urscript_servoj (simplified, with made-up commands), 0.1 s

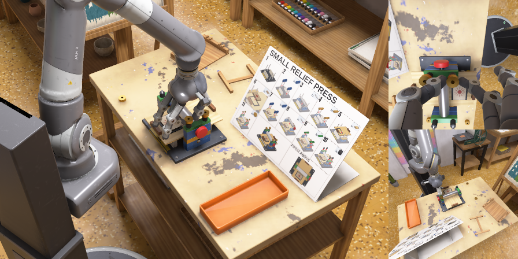R joints -18 13 -38 129 0 48 164, 435 -118 150, 0 1 -100, -90 43 0, 24, tips 0 -26 176, 30 94 176, 0 21 178, -30 98 175. Torso joints 779. Base. Camera -530 -834 1305, 57 41 -71, 58 -81 0
servoj([-0.3106, 0.2201, -0.6669, 2.2542, -0.0073, 0.8448, 2.8647])
rq_move(216)
set_thumb([0.000, -0.026, 0.176])
set_index([0.030, 0.094, 0.176])
set_middle([0.000, 0.021, 0.178])
set_ring([-0.030, 0.098, 0.175])
set_torso([0.779])
set_base([0.000, 0.000, 0.0000])

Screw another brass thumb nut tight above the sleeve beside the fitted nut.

servoj([-0.3787, 0.2334, -0.7401, 2.2527, 0.0151, 0.8528, 3.0022])
rq_move(204)
set_thumb([0.000, -0.030, 0.176])
set_index([0.030, 0.096, 0.175])
set_middle([0.000, 0.026, 0.178])
set_ring([-0.030, 0.100, 0.174])
